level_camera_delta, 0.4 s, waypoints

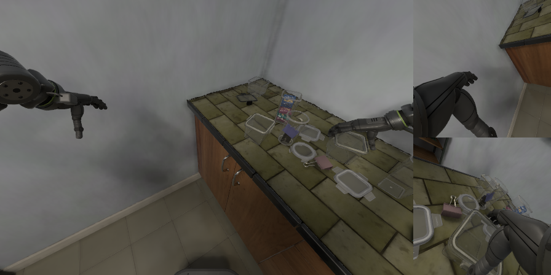R 527 411 386, -2 100 1, -86 -2 52, 81, tips 13 -27 94, 18 105 94, 3 105 96, -11 104 94, -24 97 79. L -333 287 351, 0 100 -1, 1 -1 -100, 81, tips 12 28 93, 18 -106 93, 3 -107 94, -11 -107 91, -25 -101 75. Base. Head 0 45. Camera 481, 0 71 71, 100 0 0

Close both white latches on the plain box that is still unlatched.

R499504500495500492500t499500500i500500501m500499499r500501499l500504496 L500500500t501501499m500500500r500500500l499498497 B500500500
